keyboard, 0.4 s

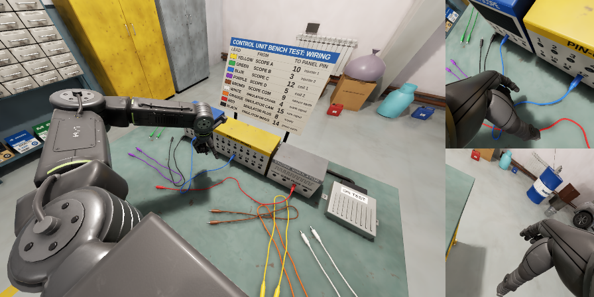R 587 417 -90, -2 100 5, 90 0 43, 81, tips 13 -10 103, 18 89 104, 3 90 105, -11 90 102, -24 88 86. L -50 486 434, 35 88 -32, 57 -47 -67, 49, tips 13 3 105, 13 -81 105, 5 -37 62, -8 -33 56, -18 -33 50. Base. Head 35 46. Camera 604, 0 72 69, 100 0 0

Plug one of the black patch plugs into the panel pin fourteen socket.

R> d1 s1 L> d1 x1 B 0 2 0.1
